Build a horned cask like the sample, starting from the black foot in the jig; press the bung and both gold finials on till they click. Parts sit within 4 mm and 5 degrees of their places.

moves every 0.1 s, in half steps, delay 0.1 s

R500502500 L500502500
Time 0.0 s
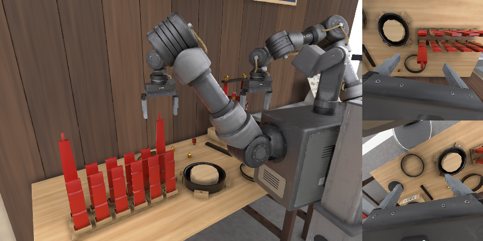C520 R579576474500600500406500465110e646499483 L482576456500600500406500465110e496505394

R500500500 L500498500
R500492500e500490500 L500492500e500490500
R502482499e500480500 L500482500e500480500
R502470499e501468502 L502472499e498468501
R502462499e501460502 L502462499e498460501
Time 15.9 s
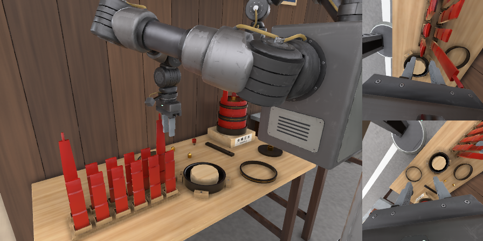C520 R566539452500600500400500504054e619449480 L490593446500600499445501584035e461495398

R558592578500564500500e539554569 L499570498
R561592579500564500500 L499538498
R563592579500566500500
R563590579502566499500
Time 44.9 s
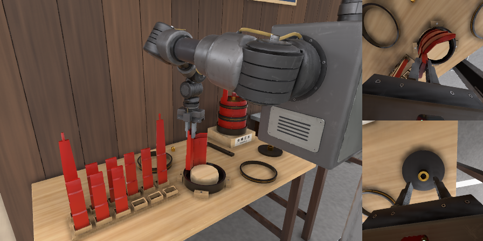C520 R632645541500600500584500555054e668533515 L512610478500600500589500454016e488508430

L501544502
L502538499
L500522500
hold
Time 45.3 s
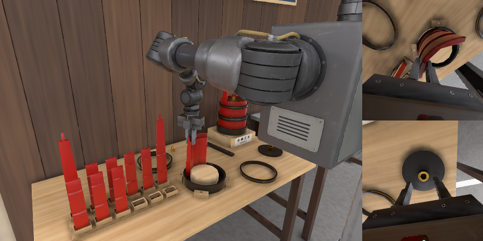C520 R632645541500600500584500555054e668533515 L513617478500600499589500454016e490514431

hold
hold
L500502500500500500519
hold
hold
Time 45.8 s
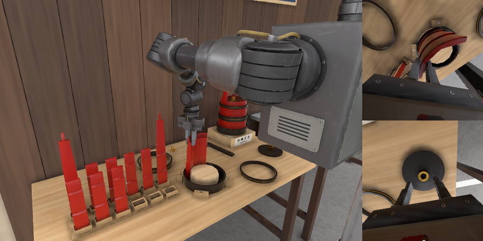C520 R632645541500600500584500555054e668533515 L513618478500600499589500454019e490515432

hold
L499488498
L499466498
L496436495
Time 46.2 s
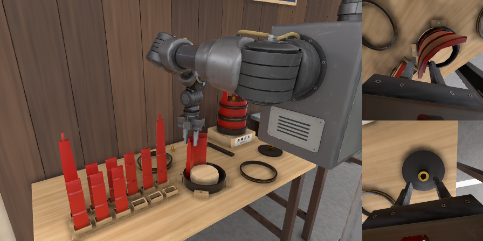C520 R632645541500600500584500555054e668533515 L513617478500600499589500454035e490515431

L493414485500502500500e483430480
L481416460500506500500e463424462
L467438422500512500500
L450468394500518500500
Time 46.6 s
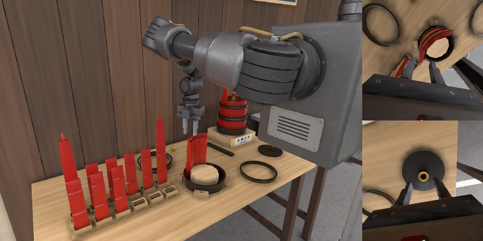C520 R632645541500600500584500555054e668533515 L511602475500600500588500453035e486503427

L438488383499520498500
L429498382497522499500
L422502386498522501500
L415502393500522500500
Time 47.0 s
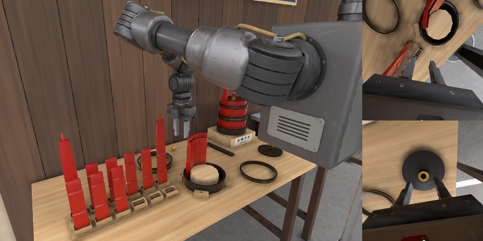C520 R632645541500600500584500555054e668533515 L500598453500600500582500442035e470496411

L406502402500522500500e428508384
L396502409500522500500e434514378
L387504421498522501500e443522382
L381502429498522501500e453528385
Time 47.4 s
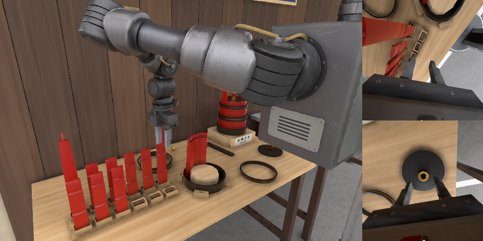C520 R632645541500600500584500555054e668533515 L482598434500600501572501430035e456497388

L377502443498522501500e466520400
L377506449500520500500e478514419
L382510458500520500500e486512437
L404522468500516500500e489528459
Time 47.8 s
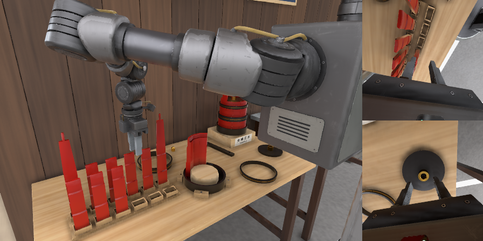C520 R632645541500600500584500555054e668533515 L459598421500600500561500421035e448501368

L441536481e492536482
L474538491499504503500
L493524498
L501508502501502502500
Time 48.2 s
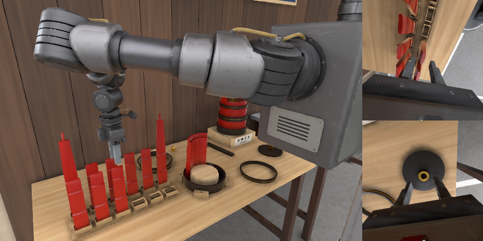C520 R632645541500600500584500555054e668533515 L445604416501600500555499417035e447507362

hold
hold
L500518500
L498536501
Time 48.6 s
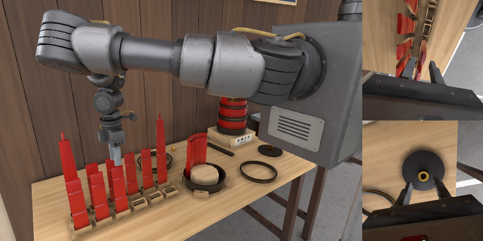C520 R632645541500600500584500555054e668533515 L445604417500600500554500416035e447507363

L500552500
L500556500
L502552499
L500542500
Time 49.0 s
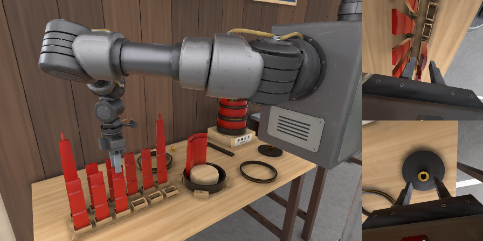C520 R632645541500600500584500555054e668533515 L445613417500600500554500416035e446512364

L500524500
L500510500
hold
L499502498500500500493
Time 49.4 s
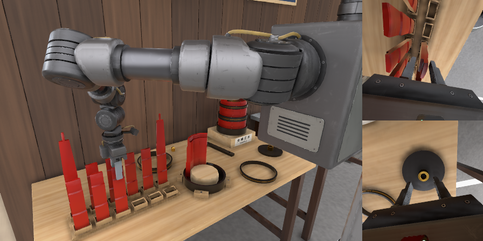C520 R632645541500600500584500555054e668533515 L445618417500600500554500416035e446515366

hold
L500502500500500500493
hold
L500500500500500500493
hold
